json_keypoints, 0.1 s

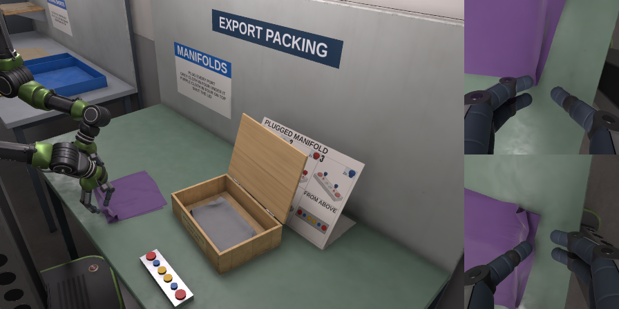R 241 -208 70, 0 0 -100, -93 -37 0, 21, tips 0 -20 146, 12 19 146, -12 18 146. L 236 -22 76, 0 0 -100, -98 -21 0, 20, tips 0 19 145, 12 -18 147, -12 -18 146. Base. Camera 208 -1238 871, 38 75 -54, 89 -45 1
{"right": {"points": [240.4, -207.8, 189.9, 259.6, -200.7, 69.9, 221.6, -216.0, 69.9], "thumb": [0.0, -19.6, 145.6], "index": [11.5, 18.6, 146.5], "middle": [-11.5, 18.4, 146.2]}, "left": {"points": [236.1, -21.8, 196.2, 216.1, -26.0, 76.3, 255.6, -17.5, 76.2], "thumb": [0.0, 19.4, 145.3], "index": [11.5, -18.2, 146.5], "middle": [-11.5, -18.1, 146.2]}, "base": [0.0, 0.0, 0.000]}

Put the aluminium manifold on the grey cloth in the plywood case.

{"right": {"points": [239.8, -208.3, 199.9, 258.6, -201.0, 79.9, 221.0, -216.7, 79.9], "thumb": [0.0, -19.5, 145.6], "index": [11.5, 18.5, 146.6], "middle": [-11.5, 19.2, 146.4]}, "left": {"points": [236.4, -21.9, 196.2, 216.2, -26.2, 76.2, 255.9, -17.7, 76.1], "thumb": [0.0, 19.2, 144.9], "index": [11.5, -18.1, 146.6], "middle": [-11.5, -18.0, 146.2]}}
